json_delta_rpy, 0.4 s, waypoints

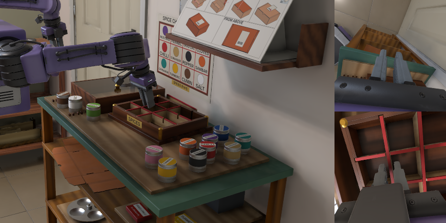R 588 -128 911, 31 1 -95, 3 -100 0, 18. L 479 395 1004, 19 7 -98, 98 8 20, 18. Base. Camera -349 -1414 1466, 59 73 -35, 79 -61 5

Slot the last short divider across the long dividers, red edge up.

{"right": {"position": {"x": -11.3, "y": 3.6, "z": 36.2}, "rotation": {"roll": 3.4, "pitch": -5.2, "yaw": 17.1}, "grip": 0.27}, "left": {"position": {"x": -0.4, "y": -0.1, "z": 0.1}}}
